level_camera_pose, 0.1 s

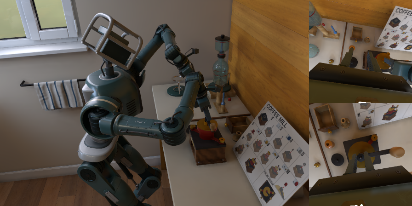R 207 723 1106, 31 95 3, 9 0 -100, 21. L 191 620 1269, 64 77 0, 0 0 -100, 42. Base. Camera 933, -3 50 87, 100 6 0
R552681527531595503509500400021 L548655567564577500500500400042 B500500500

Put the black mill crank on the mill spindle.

R552682527531595503510500400012
